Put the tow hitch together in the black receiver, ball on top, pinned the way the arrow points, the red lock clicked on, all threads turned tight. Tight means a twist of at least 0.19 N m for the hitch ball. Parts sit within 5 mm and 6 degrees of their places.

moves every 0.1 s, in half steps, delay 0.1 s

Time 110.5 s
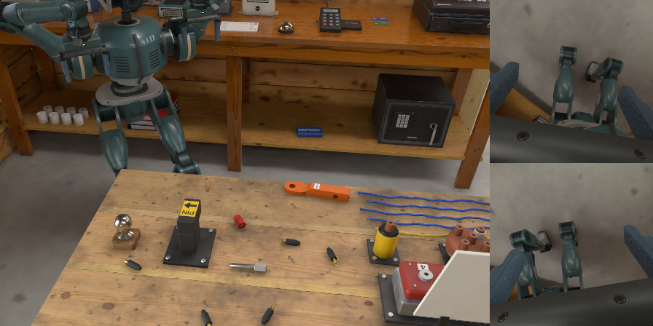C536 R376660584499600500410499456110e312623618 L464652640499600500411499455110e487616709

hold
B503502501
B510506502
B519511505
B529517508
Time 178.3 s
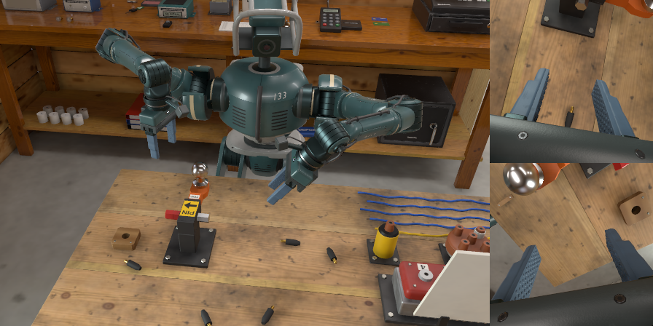C536 R447673501500600500458500409073e408626565 L518682464442581506511500599049e606650508

R500500500
hold
hold
hold
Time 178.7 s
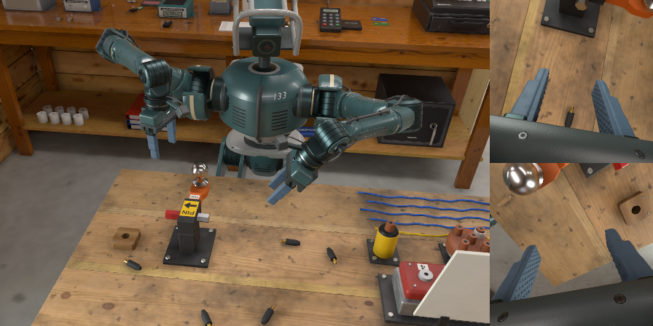C536 R447673501500600500458500409073e408625564 L518682464442581506511500599049e606650508

hold
hold
hold
hold
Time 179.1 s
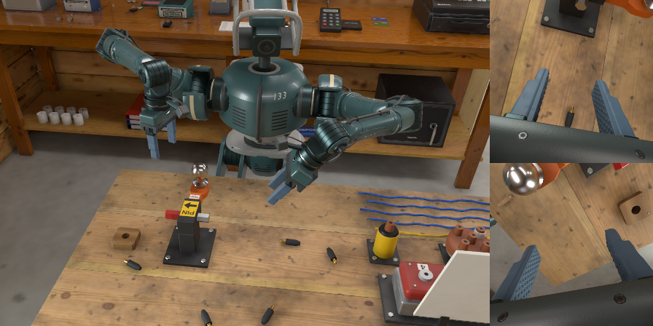C536 R447673501500600500458500409073e408625564 L518682464442581506511500599049e606650508

done
